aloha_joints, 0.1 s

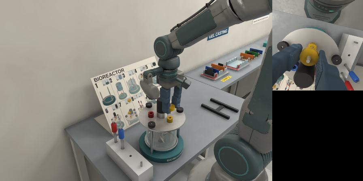R joints 3 -10 134 0 56 2, 333 -18 235, 0 0 -100, 10 99 0, 34. Torso joints 149. Base. Camera -100 491 698, 67 -56 -49, -66 -75 -4
[0.060, -0.169, 2.339, 0.001, 0.975, 0.043, 0.37, 0.149, 0.000, 0.000, 0.000]

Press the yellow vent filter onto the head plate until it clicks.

[0.061, -0.162, 2.348, 0.002, 0.957, 0.043, 0.00, 0.149, 0.000, 0.000, 0.000]
